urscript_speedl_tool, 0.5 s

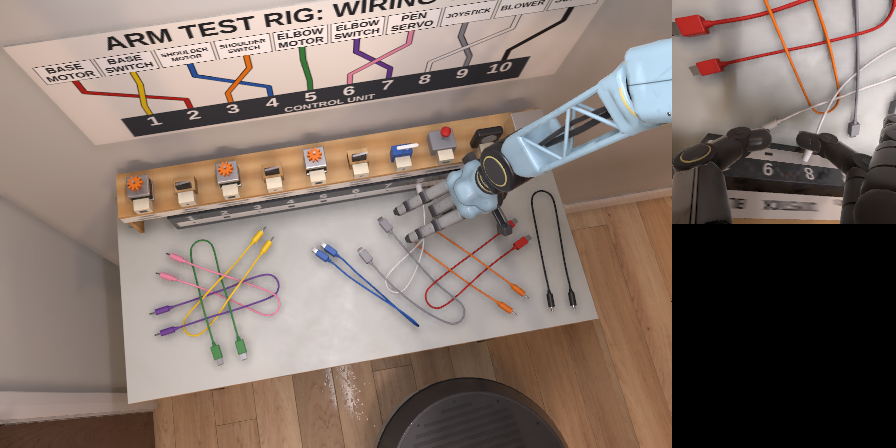R 259 1093 380, -12 99 6, -92 -9 -38, 29, tips 0 -27 158, 30 125 157, 0 25 160, -30 124 157. Base. Camera 1157, 0 96 30, 100 0 0

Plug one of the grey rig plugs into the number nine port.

speedl(in_tool([0.003, -0.006, 0.033, -0.01, -0.01, -0.01]), a=5)
rq_move(206)
set_thumb([0.000, 0.000, 0.000])
set_index([0.000, 0.000, 0.000])
set_middle([0.000, 0.000, 0.000])
set_ring([0.000, 0.000, 0.000])
set_base([0.000, 0.000, 0.000])
